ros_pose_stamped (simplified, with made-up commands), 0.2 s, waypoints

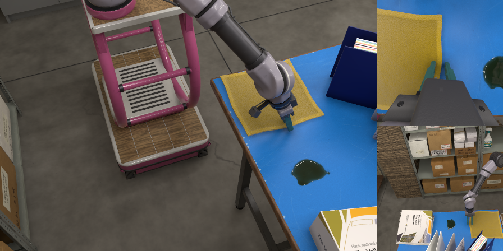R 857 311 894, 1 34 -94, 100 -4 0, 24. Camera 1466 -194 1912, -56 17 -81, 32 95 -3
pose: {position: {x: 0.8567, y: 0.3107, z: 0.8944}, orientation: {x: -0.712, y: -0.681, z: -0.125, w: 0.120}}
gripper: {position: 0.0237}

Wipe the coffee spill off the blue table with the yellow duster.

pose: {position: {x: 0.8569, y: 0.3102, z: 0.8889}, orientation: {x: -0.712, y: -0.681, z: -0.125, w: 0.120}}
